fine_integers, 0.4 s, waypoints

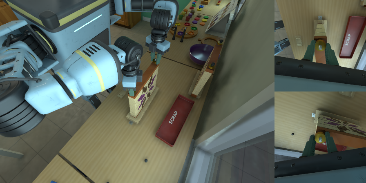R 404 -112 285, 0 1 -100, -46 89 0, 27. L 404 120 285, 0 0 -100, 97 -25 0, 27. Base. Camera 600 -377 733, -31 49 -81, 86 51 -2
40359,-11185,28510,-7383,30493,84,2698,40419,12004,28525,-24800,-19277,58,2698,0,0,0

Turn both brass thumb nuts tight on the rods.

40342,-11038,28502,6860,30747,132,0,40479,12115,28416,-30765,-6284,53,3,9,-4,0
